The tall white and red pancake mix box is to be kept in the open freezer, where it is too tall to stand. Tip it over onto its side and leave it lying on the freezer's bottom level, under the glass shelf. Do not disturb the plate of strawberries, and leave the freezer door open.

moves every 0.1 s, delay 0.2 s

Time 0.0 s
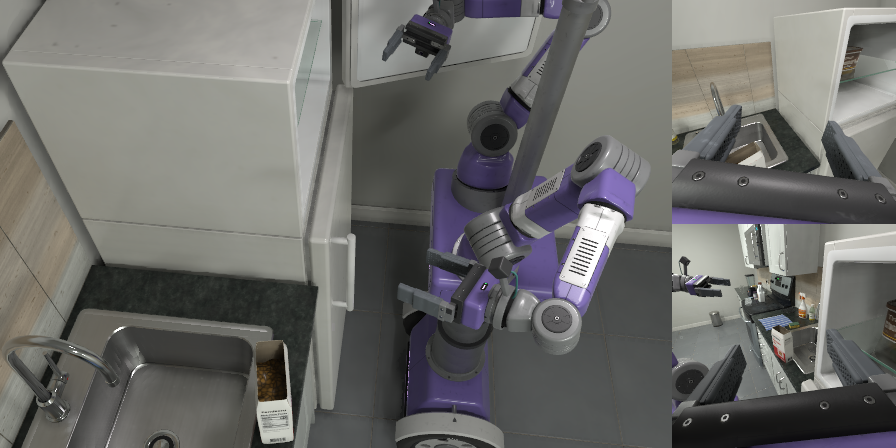C551 R537704530451509413413487548094e639694563 L531707399416515551553522582094e614685434

hold
L496502499500498498500
L491505497499496496500
L485507496499494494500
L481510494498492492500
L477512493498489491500
L474514491498487490500
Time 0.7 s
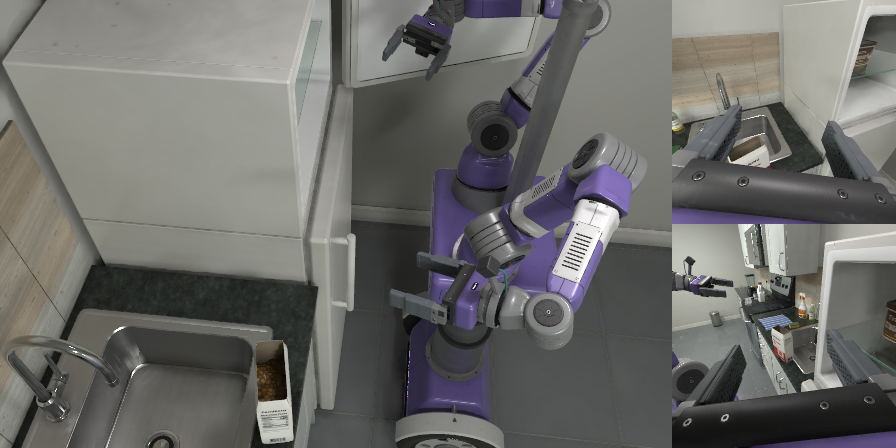C551 R537704530451509413413487548094e639694563 L525710397413523544548519586094e612684436

L473516491497486489500
L472517491497486488500
L472517491497485489500
L472517491496484490500
L472517492496483492500
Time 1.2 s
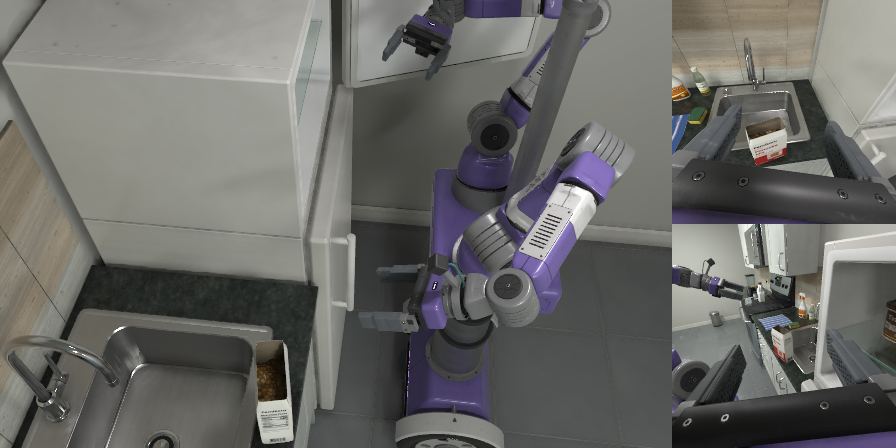C551 R537704530451509413413487548094e639694563 L510719392411542519528515595094e607682440

L473518492495482493500
L474520492495482495500
L474520493495482497500
L475521493495482499500
L476522493494482501500
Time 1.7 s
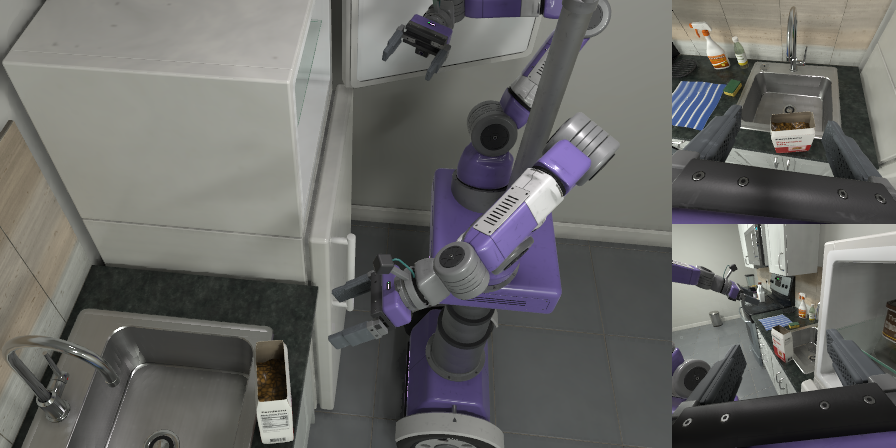C551 R537704530451509413413487548094e639694563 L495729388416552487499522598094e600680442

L478522494494482503500
L480522495495482504500
L482523495496482504500
L483522496496482506500
L485520498497482507500
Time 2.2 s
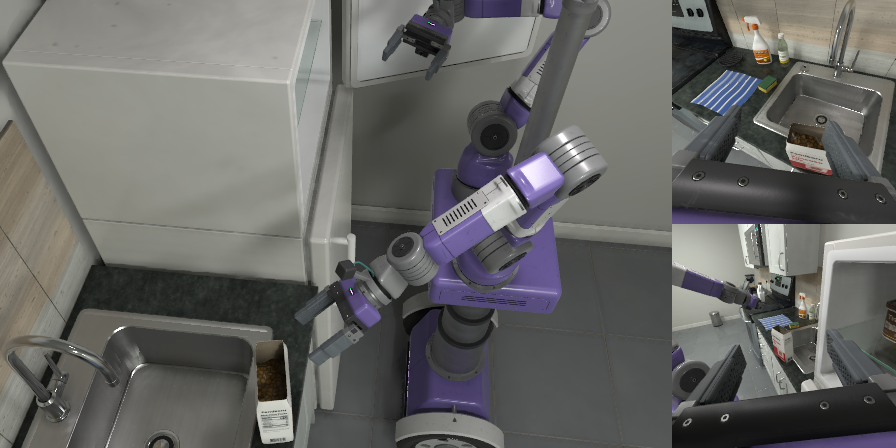C551 R537704530451509413413487548094e639694563 L484741384423546455465529589094e593681431

L486519500498483507500
L488518499500482506500
L489517499502482506500
L490516501503482505500
L492515502504482504500
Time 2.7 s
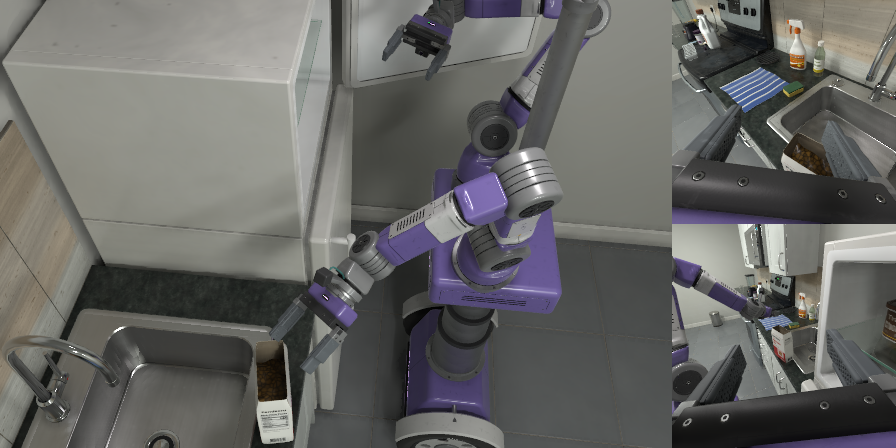C551 R537704530451509413413487548094e639694563 L476751384437536431435524572094e572684424

L493513503506483503500
L493513504508483502500
L494512505509484501500
L494511505510485500500
L494510504511485500500
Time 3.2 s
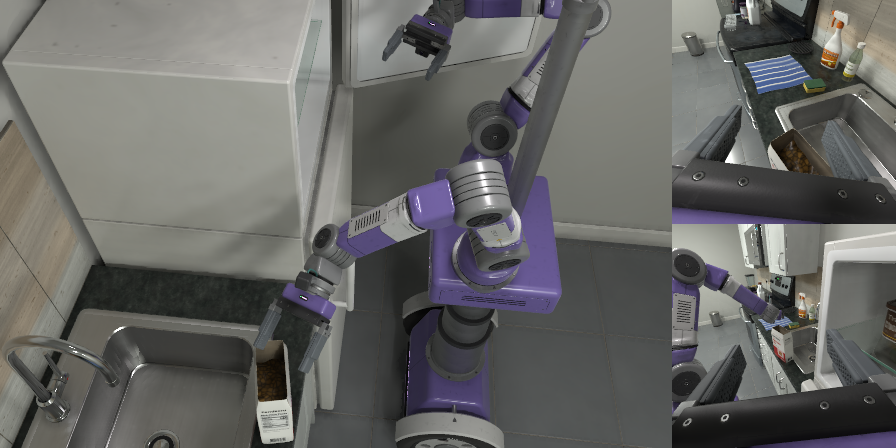C551 R537704530451509413413487548094e639694563 L472758385460543419414513549094e555689424

L495510504512486500500
L495510504513487500500e486509497
L496509505513487500500
L496509504514487500500
L495509505514488500500
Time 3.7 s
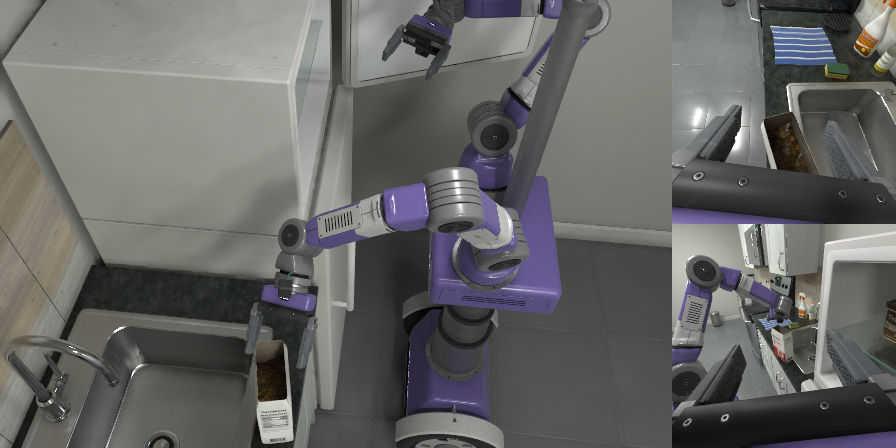C551 R537704530451509413413487548094e639694563 L470764388481562424404504527094e546693424

L495508505514488500500
L496508505514488500500
L496508505515489500500
L496507505514490500500
L497506504512491501500
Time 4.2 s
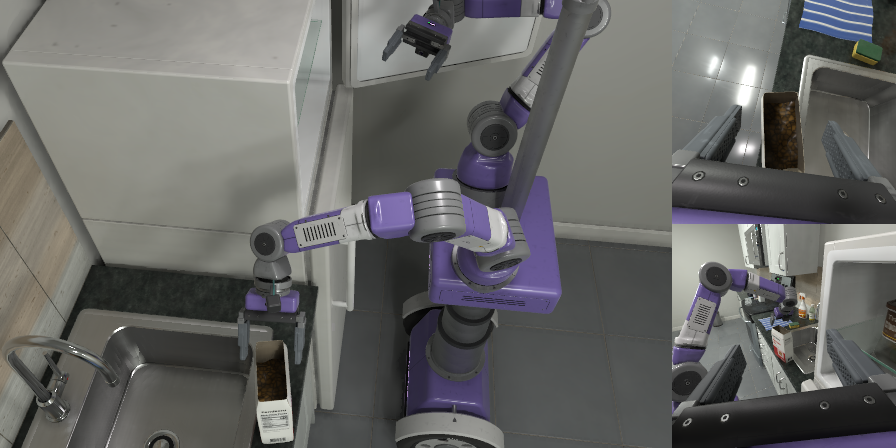C551 R537704530451509413413487548094e639694563 L467769390497581441400500505094e540698422

L498505503510492500500
L498503503508494500500
L498503502507496500500
L499502501504498500500
L499501501502499500500
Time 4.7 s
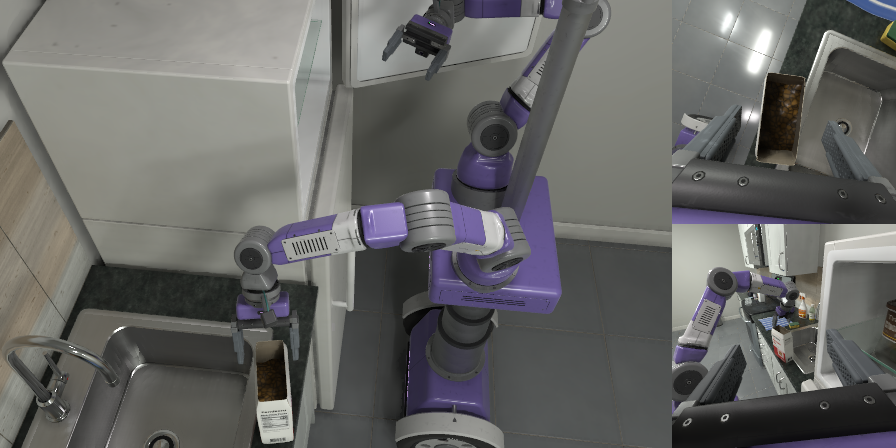C551 R537704530451509413413487548094e639694563 L466771392504590457400500491094e537702420

hold
hold
L501501499
L501506497
L501513495499499500500
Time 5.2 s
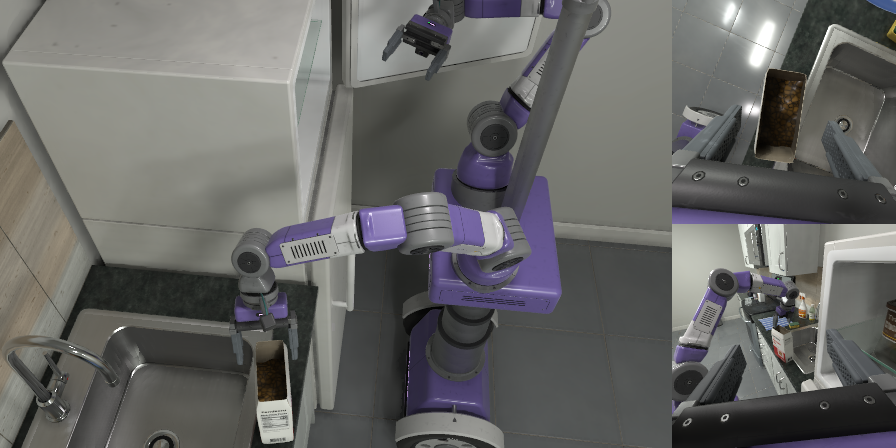C551 R537704530451509413413487548094e639694563 L466771392504591458400500490094e536702420

L501519492
L502524490500498500500
L502528488
L502530486
L502529486
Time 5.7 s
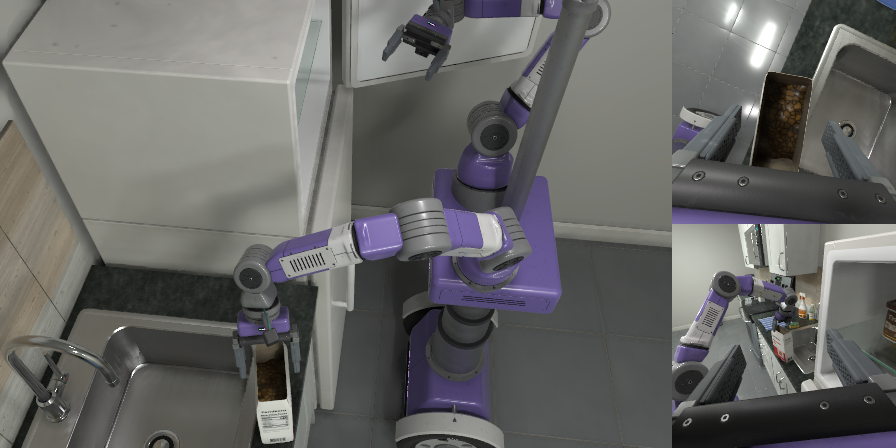C551 R537704530451509413413487548094e639694563 L466782388505591458401500488094e534706418

L502526487
L502523489
L501519491
L501514494
L501509495
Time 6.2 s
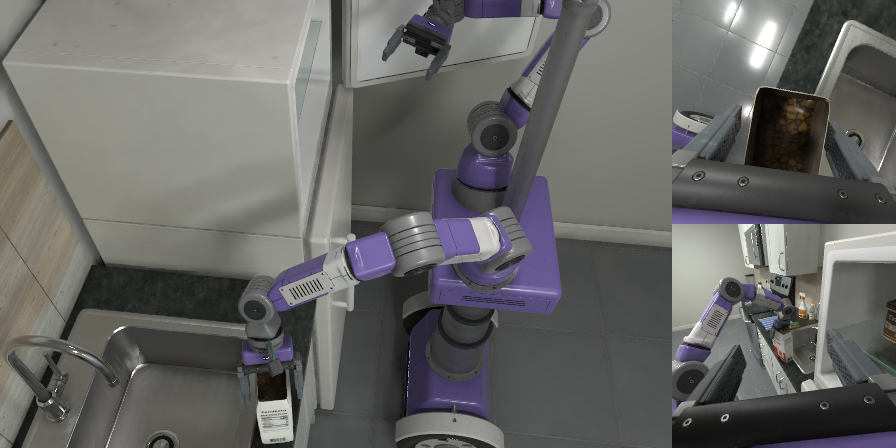C551 R537704530451509413413487548094e639694563 L467796381505591458401500488094e532711415

L500505497
L500502499
hold
L501501499500500500460
L501501499500500499460
L501501500500500499460
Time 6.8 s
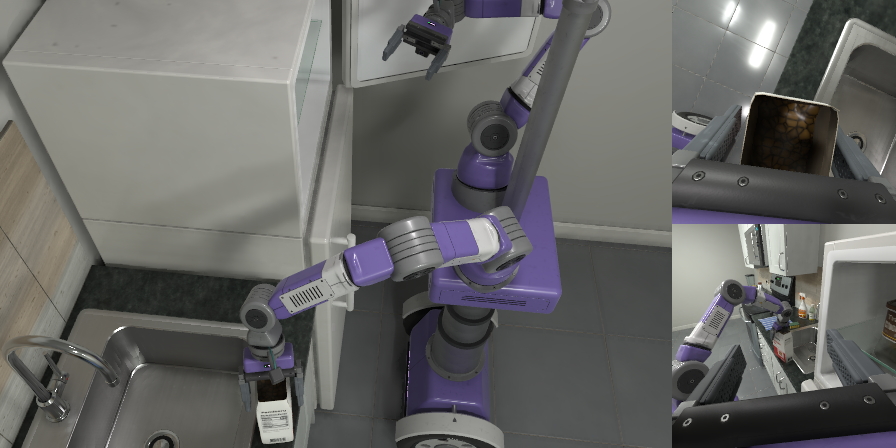C551 R537704530451509413413487548094e639694563 L467798380504591458401499488094e531712414

L500501500
hold
L500501500500500500460
L501501500500500500490
L500501500500500499490
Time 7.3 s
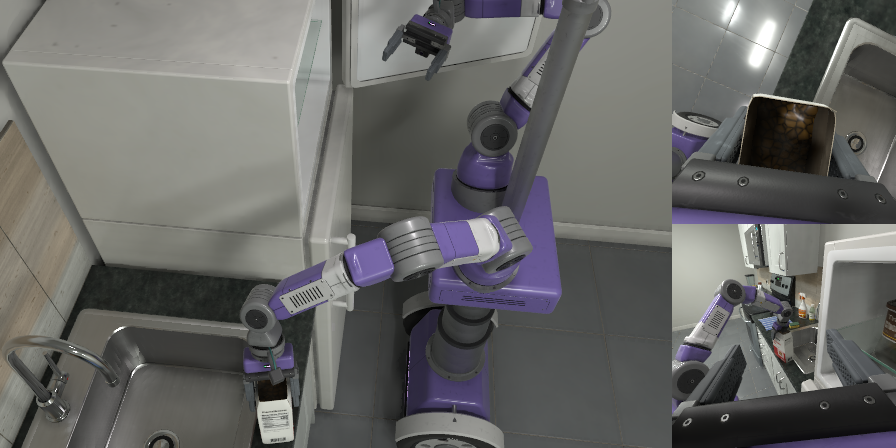C551 R537704530451509413413487548094e639694563 L467798380505591458401500488076e531712414

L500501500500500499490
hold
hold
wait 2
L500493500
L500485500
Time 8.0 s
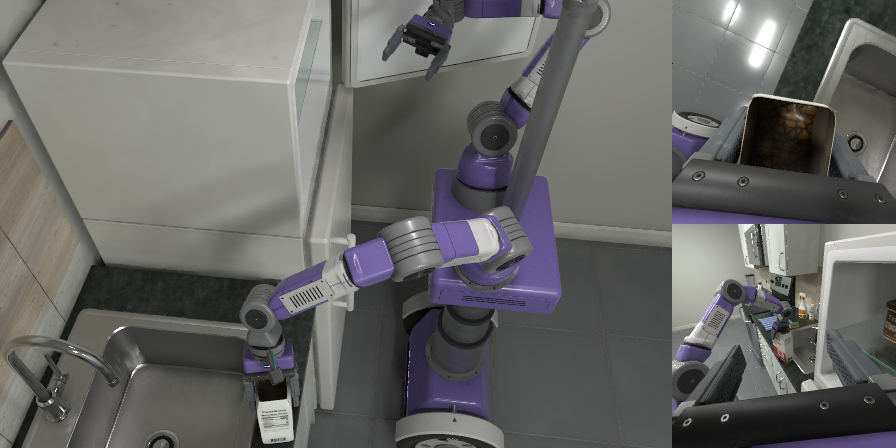C551 R537704530451509413413487548094e639694563 L467798380505591458401500488076e531712414

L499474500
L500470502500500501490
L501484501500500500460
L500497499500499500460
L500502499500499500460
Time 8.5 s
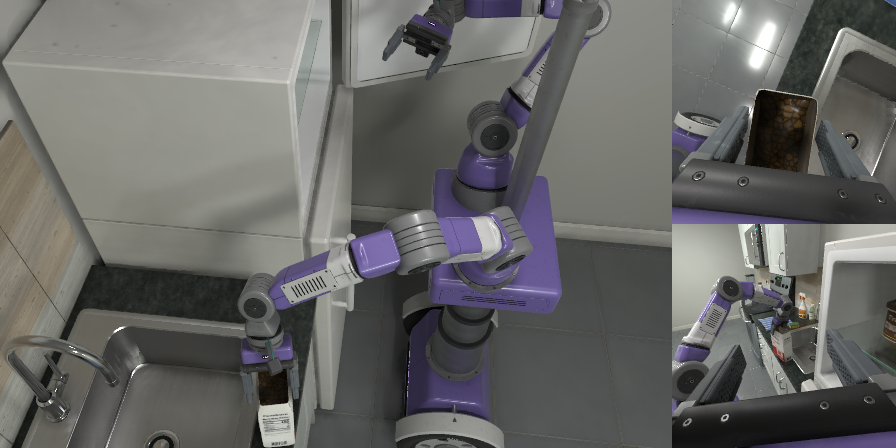C551 R537704530451509413413487548094e639694563 L468788381505591458401500489078e534708415

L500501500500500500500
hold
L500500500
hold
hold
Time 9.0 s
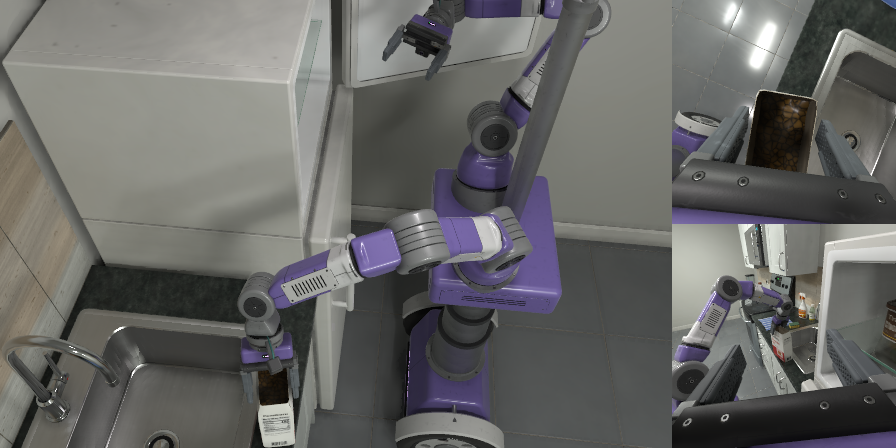C551 R537704530451509413413487548094e639694563 L468788380505591458401500488078e534708415

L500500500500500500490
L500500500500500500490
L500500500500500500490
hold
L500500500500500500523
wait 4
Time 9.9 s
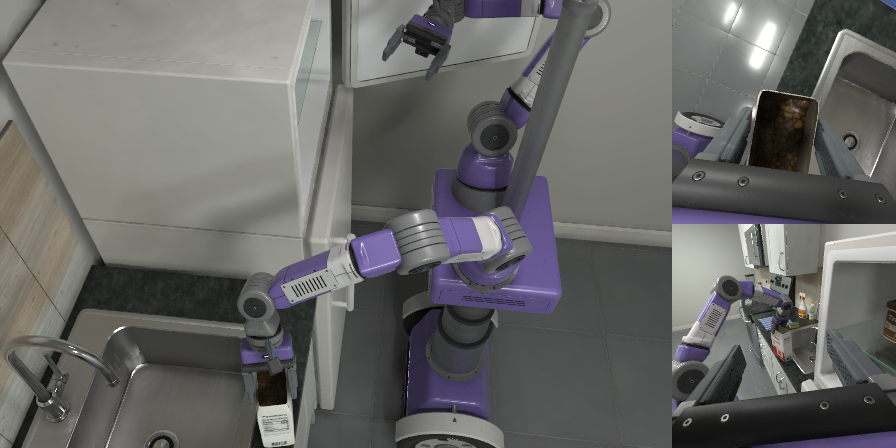C551 R537704530451509413413487548094e639694563 L467788380505591458401500488071e534708415

hold
L500502500
L500507499
L501514497
L501518495
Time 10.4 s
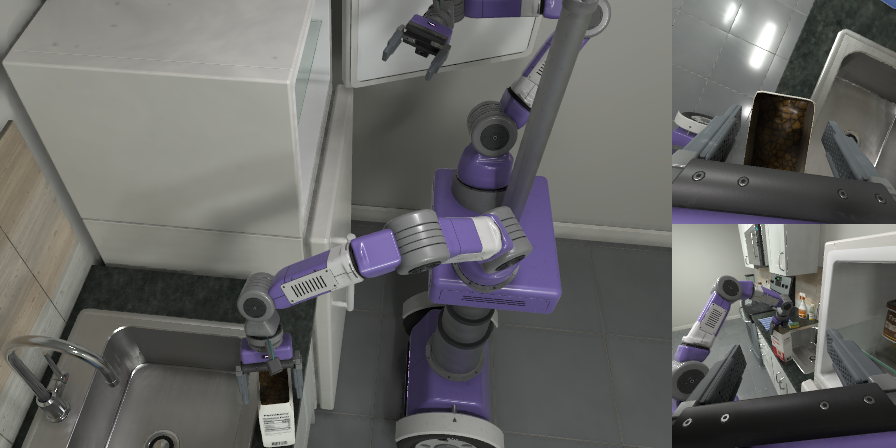C551 R537704530451509413413487548094e639694563 L467789380505591458401500488094e533709415

L500518495
L500515497
L500511498
L500506499
hold
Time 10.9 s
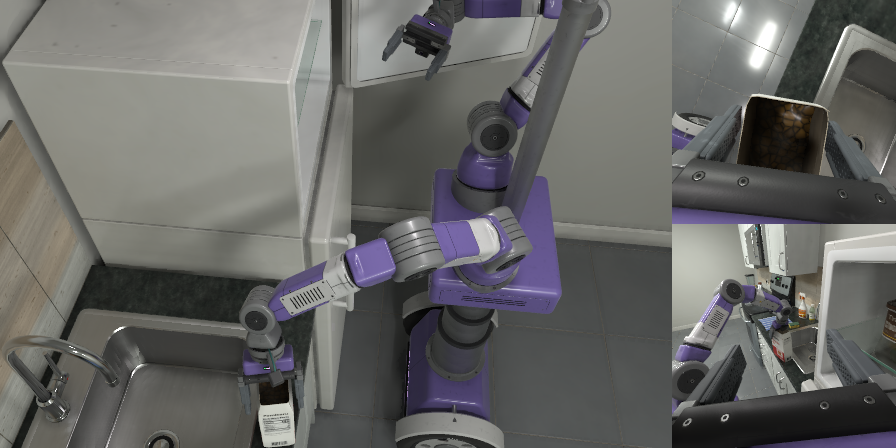C551 R537704530451509413413487548094e639694563 L468798378505591458401500488094e531712413

L501502500500499500460
L501501500500499500460
L501501499500500499460
hold
hold
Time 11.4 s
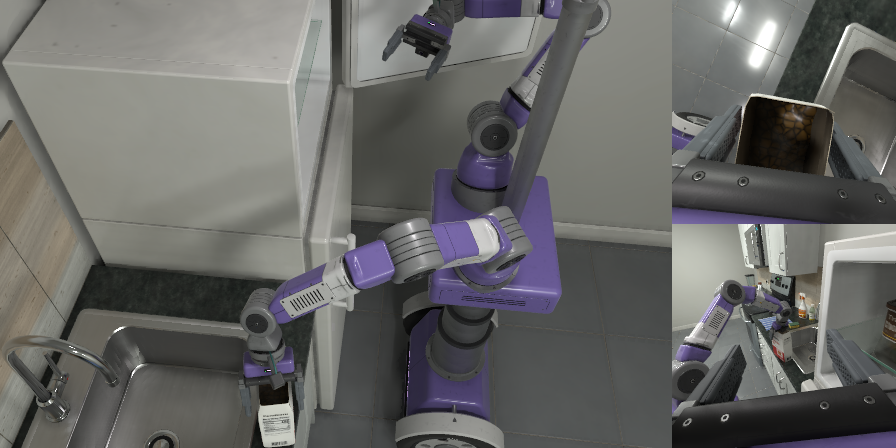C551 R537704530451509413413487548094e639694563 L468798378505591458401499487094e531712413

L500501500500500500460
L500501500500500500490
L500501500500500500490
L500501500500500500490
hold
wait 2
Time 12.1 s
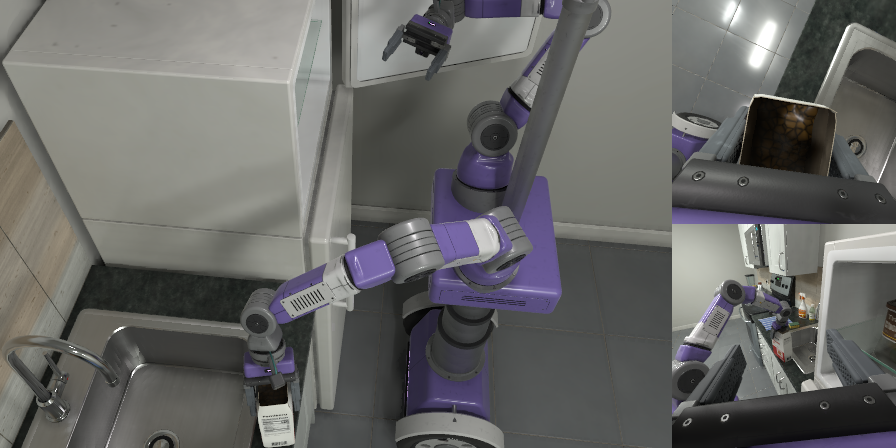C551 R537704530451509413413487548094e639694563 L468798378505591458401500488076e532712413

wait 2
L499493500
L499484500
L499474500
L500469501
L500478502
hold
L500498500
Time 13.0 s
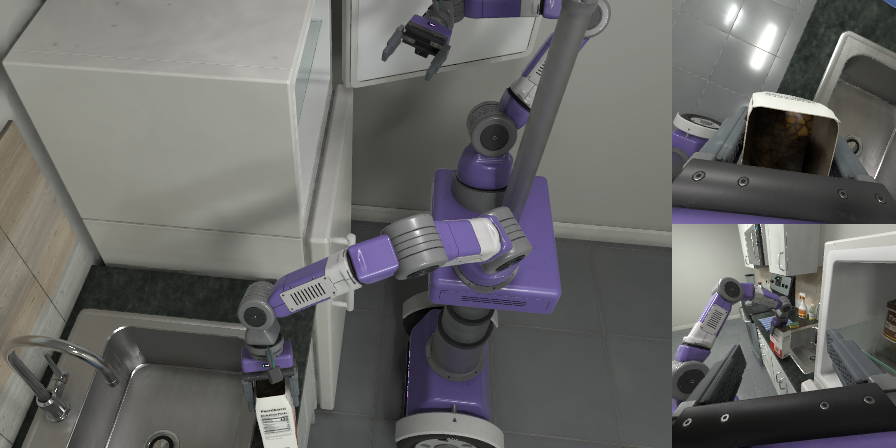C551 R537704530451509413413487548094e639694563 L468789378505591458401500488076e534709414

hold
L501496502
L504492508500502500500
L506488516500504500500
L508483523500506500500
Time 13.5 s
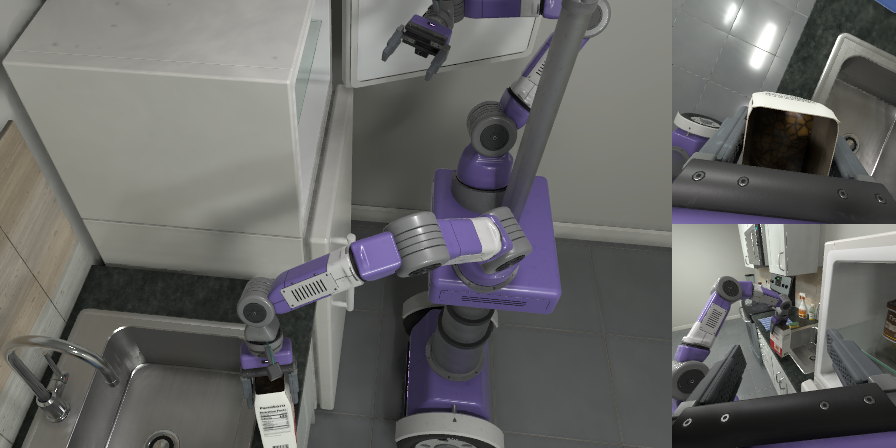C551 R537704530451509413413487548094e639694563 L468788378505591458401500488076e535708415

L511479528500507501500
L515475535500508501500
L518473539500509501500
L519473542500511501500
L520473544499511501500
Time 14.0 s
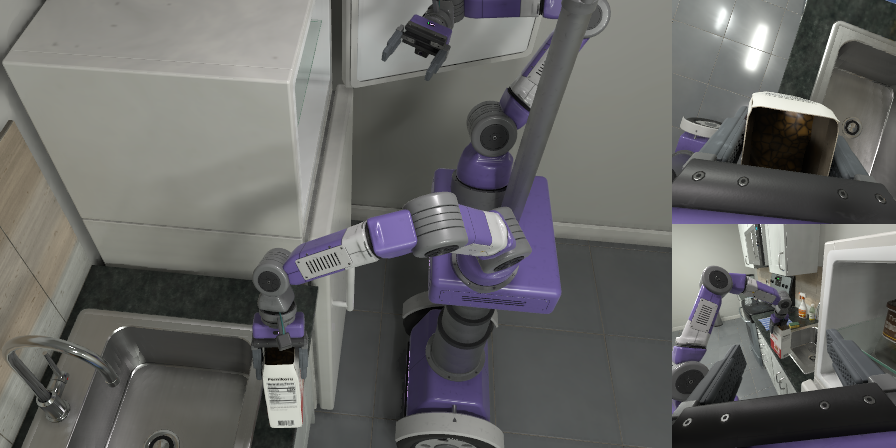C551 R537704530451509413413487548094e639694563 L475777395497590456400499503076e546696420

L522473545499511502500
L523473544499512503500
L523475544500512503500
L523476545500512503500
L524477545499513504500
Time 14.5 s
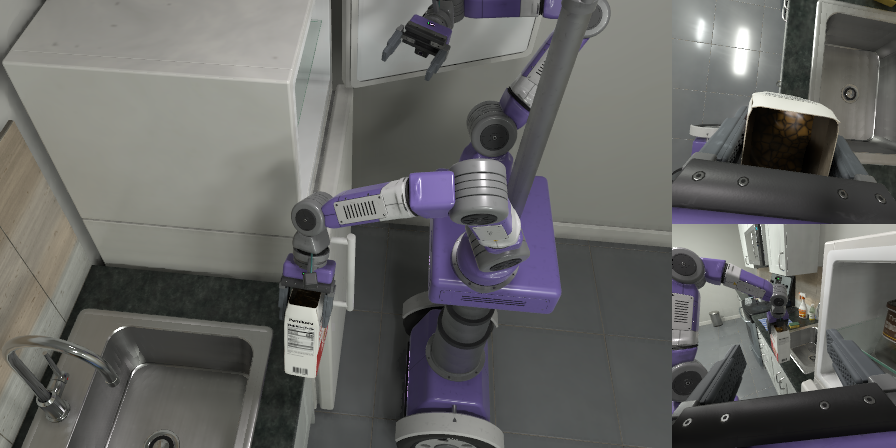C551 R537704530451509413413487548094e639694563 L485765416485588456403495523076e564685426

L524478546499513505500
L525479546500513505500
L525480547501514505500
L524482548501515506500
L523483549500515507500
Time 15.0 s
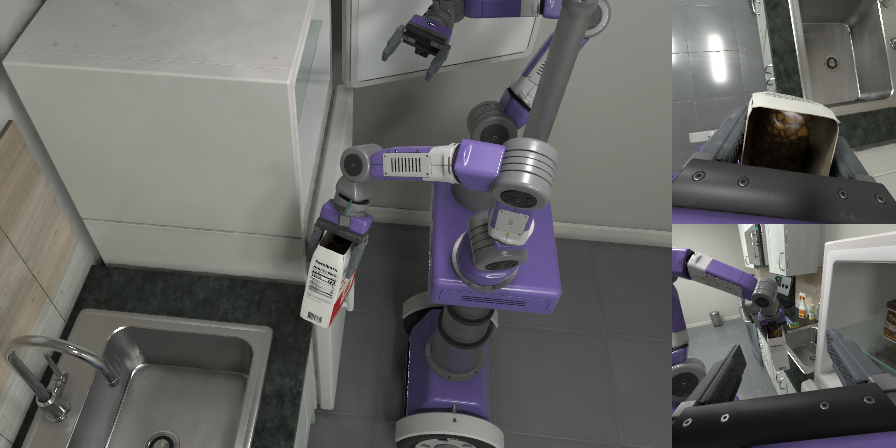C551 R537704530451509413413487548094e639694563 L498754440467586460412488546076e582681430

L523485550501516508500e523501503
L521488551502517508500e520501502
L518490549502517508500e513501500
L515491548502517509500e507502500
L511493547502517510500e501501500
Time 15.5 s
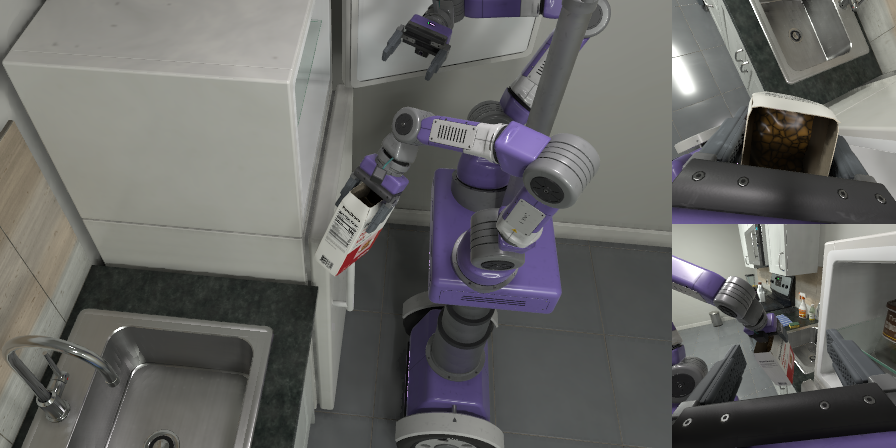C551 R537704530451509413413487548094e639694563 L511747469444579476435476572076e594681430

L507494545503517510500e496500501
L503493543503516510500e492499502
L500492541503516510500e490499504
L497492539503516511500e487499504
L495492537502515511500e485498505
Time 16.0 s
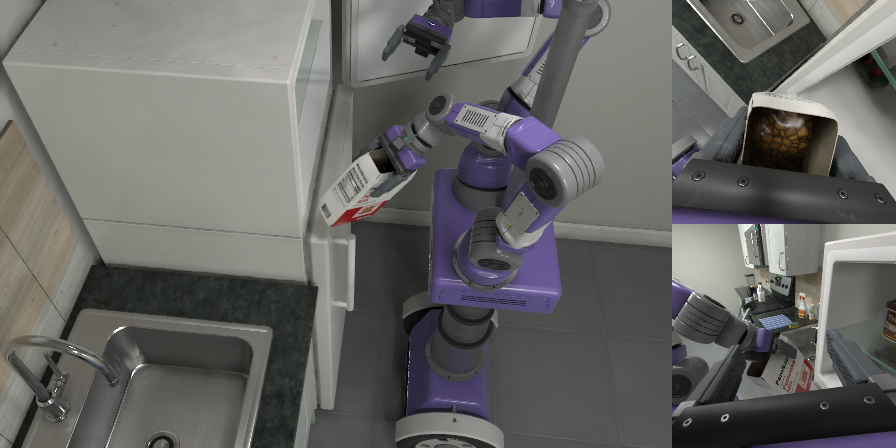C551 R537704530451509413413487548094e639694563 L514744491427568496462464585076e591681431

L495493536502515511500
L496492535503515512500
L498492535502515512500
L499493535502515512500
L499493536503515513500
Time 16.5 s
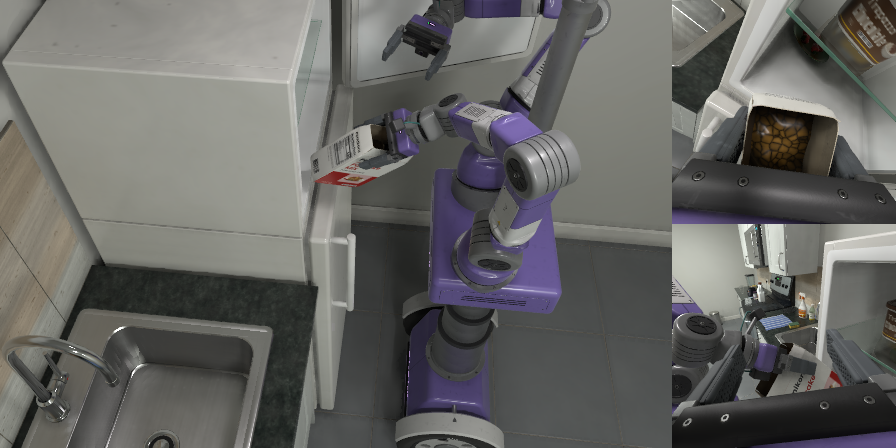C551 R537704530451509413413487548094e639694563 L512741513416549524500456590076e580680434

L500493536503514513500
L501495536502514513500
L501494536503513514500
L502494537504513514500
L503494538505513514500
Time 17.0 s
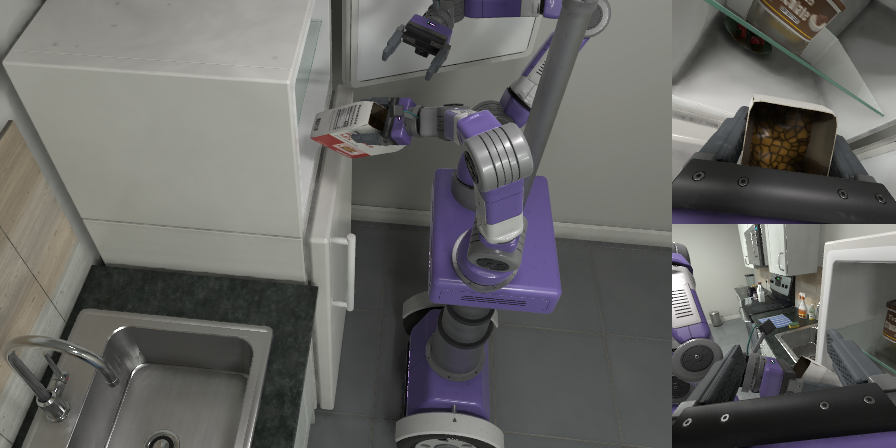C551 R537704530451509413413487548094e639694563 L512739531417531546531457585075e560682441

L504495537506513515500
L505495535506512515500
L506498532505512515500
L507498528505511515500
L508500523506509515500
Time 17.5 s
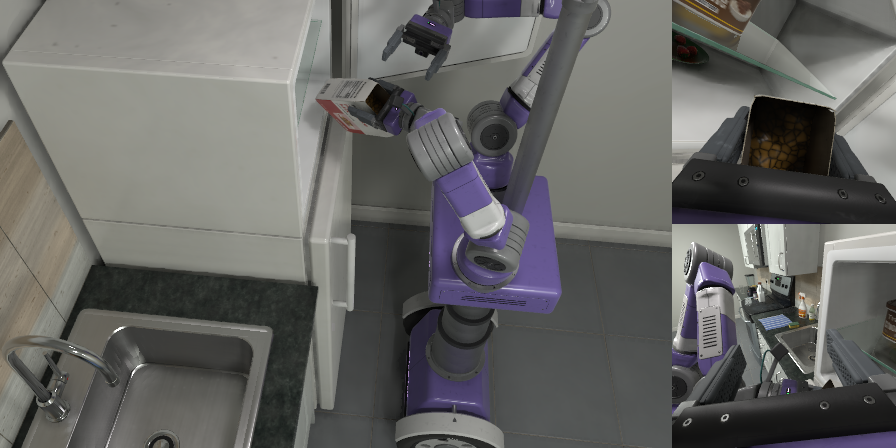C551 R537704530451509413413487548094e639694563 L514737551426505567561463570076e540690455

L508501517506507515500
L508503512505506514500
L506503508504504512500
L505502505503503509500
L503501503503502507500
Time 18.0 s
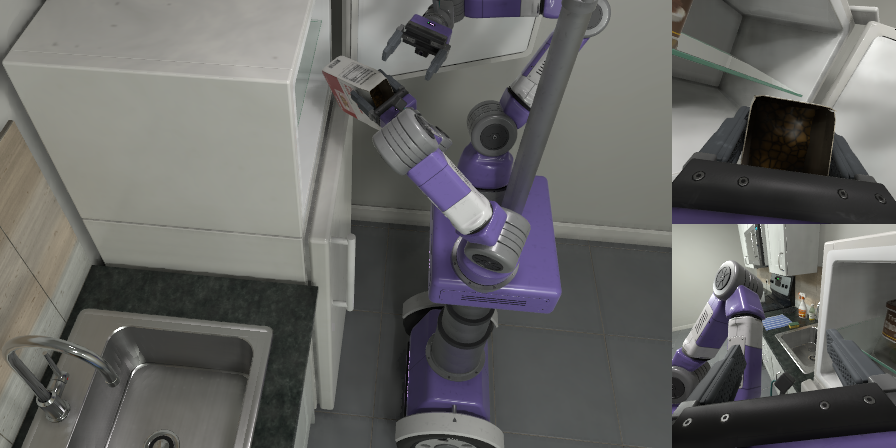C551 R537704530451509413413487548094e639694563 L518739561438481576578476557076e530700468

L502499502503500505500
hold
hold
hold
L499499500503500504500
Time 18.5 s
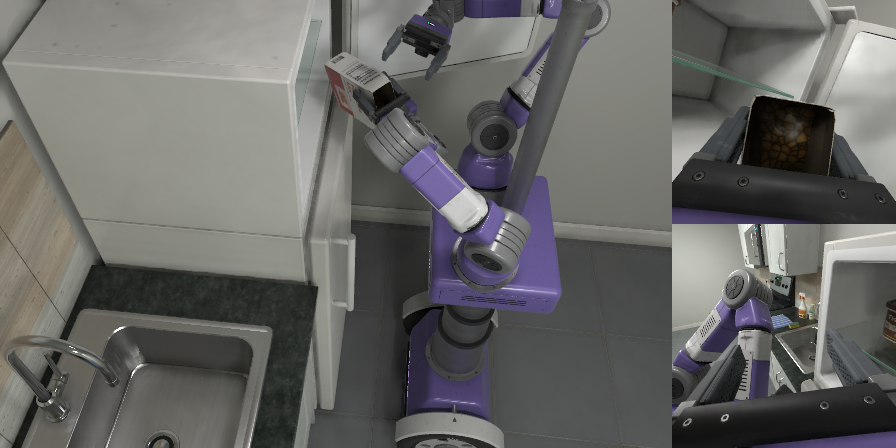C551 R537704530451509413413487548094e639694563 L519741563441475577581482556076e528702471

L497501501504499507500
L494504503506497510500
L491505504506495512500
L479507506505492512500
L465508507504488511500
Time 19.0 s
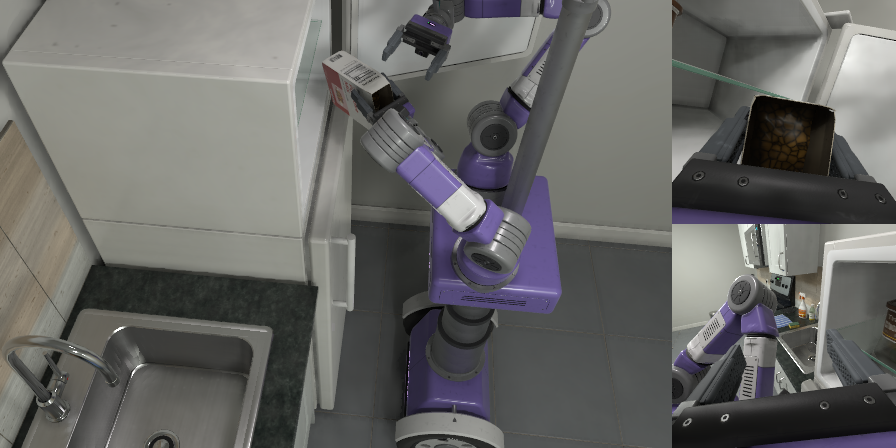C551 R537704530451509413413487548094e639694563 L517742563442465574581488557076e525709478

L455507508502485509500e494520518
L452505509501484507500
L453502509501483505500
L454501508501483504500
L456499507501484503500
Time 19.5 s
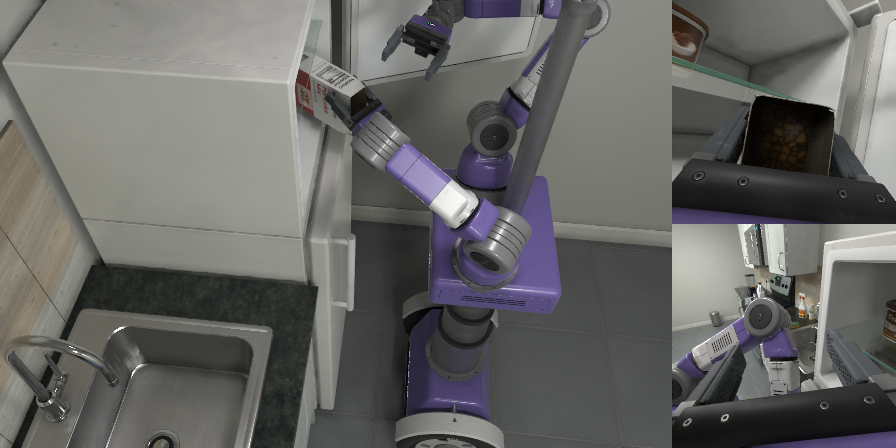C551 R537704530451509413413487548094e639694563 L496747568432454557565498576076e521720487

L459499505501485502500e500515514
L464498505501486502500
L469498505501488502500
L472499504501490501500
L475501504500492500500
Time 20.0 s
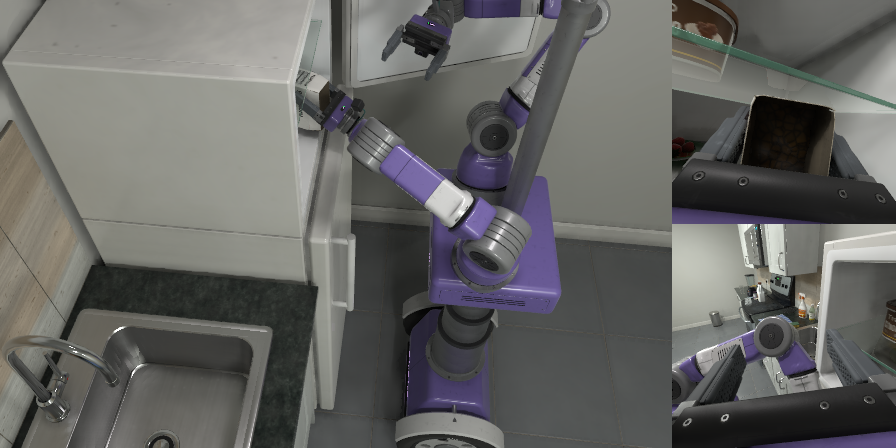C551 R537704530451509413413487548094e639694563 L473748571419452535540500592076e520729494

L481505503500494500500
L487508503500497500500
L492508502500499499500
L495505501
L497504500
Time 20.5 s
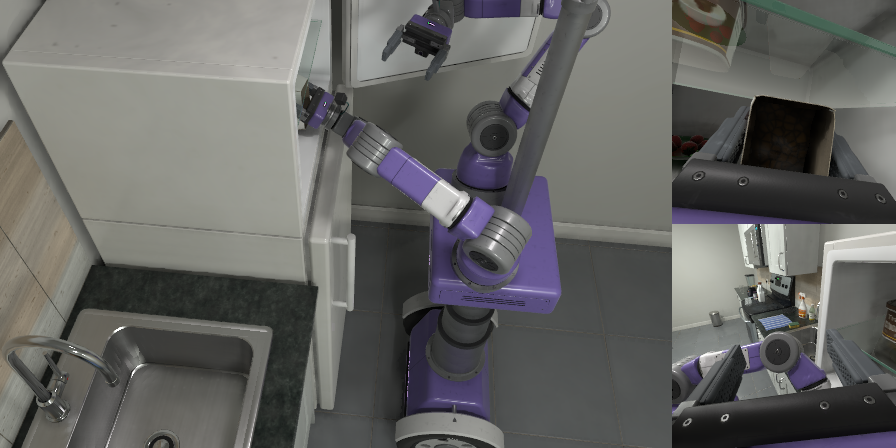C551 R537704530451509413413487548094e639694563 L462752573415455526529500596076e520735497

hold
hold
hold
L500498500501500500500
hold
hold
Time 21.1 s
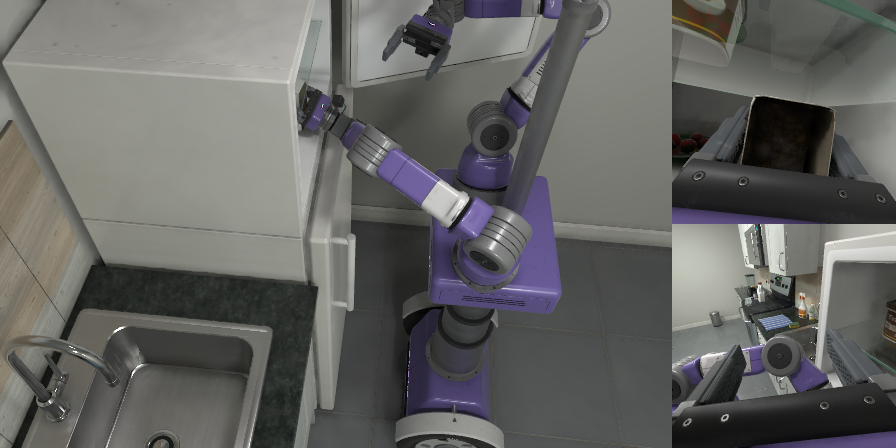C551 R537704530451509413413487548094e639694563 L462753573415454525529499596076e520737498

hold
L500499500
L500498500
hold
hold
hold
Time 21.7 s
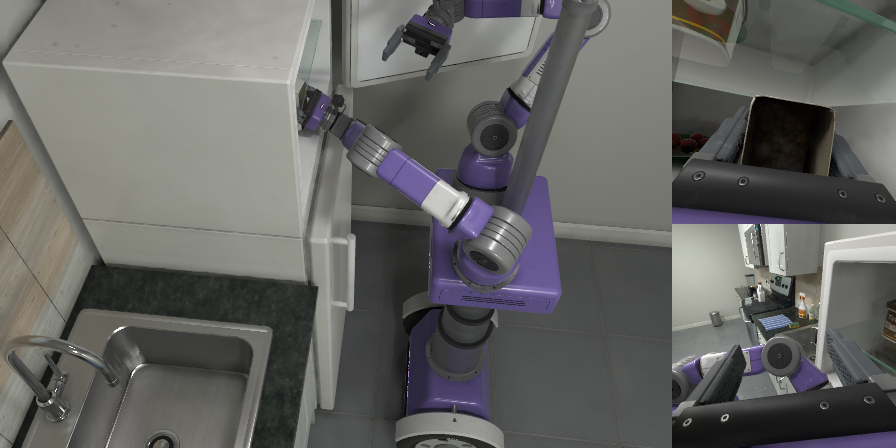C551 R537704530451509413413487548094e639694563 L462753573415454525529499596076e520736498

L501500500500500500518
hold
hold
hold
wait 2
L501501499
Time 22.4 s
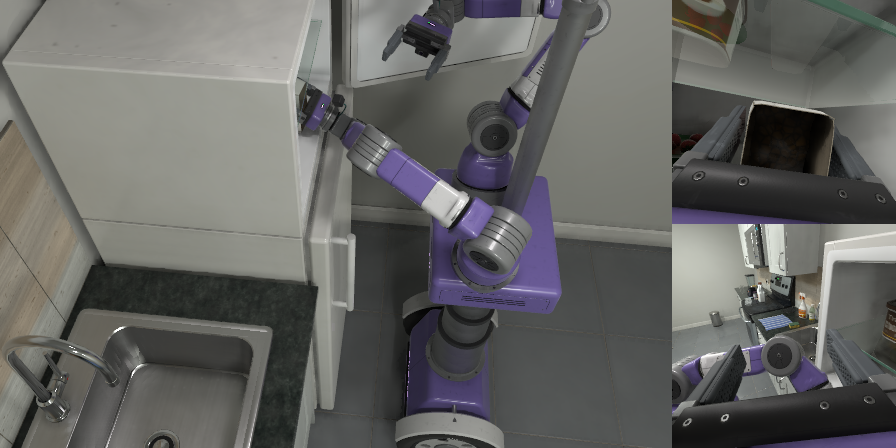C551 R537704530451509413413487548094e639694563 L462752573415454525529499596094e520736498

L510500497499500499500
L521499493498500498500
L531495490498500496500
L536492489498500494500
L539491488497500489500
